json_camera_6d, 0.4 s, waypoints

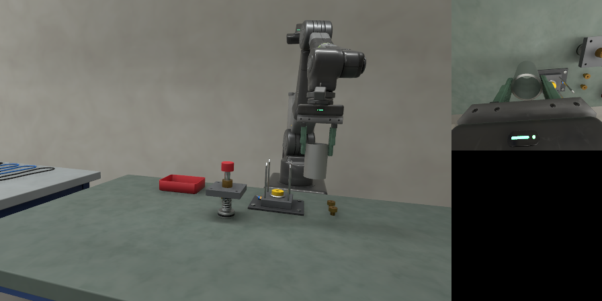R 242 0 737, -3 99 14, -96 -7 25, 58. Base. Camera 300, 3 -99 -14
{"arm": {"position": [0.242, 0.000, 0.737], "rotation": [-0.261, 0.128, -0.957, -0.965, -0.065, 0.254], "gripper": 0.058}, "base": [0.000, 0.000, 0.000]}

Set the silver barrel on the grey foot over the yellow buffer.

{"arm": {"position": [0.193, -0.055, 0.830], "rotation": [-0.264, 0.129, -0.956, -0.964, -0.064, 0.258], "gripper": 0.047}, "base": [0.000, 0.000, 0.000]}
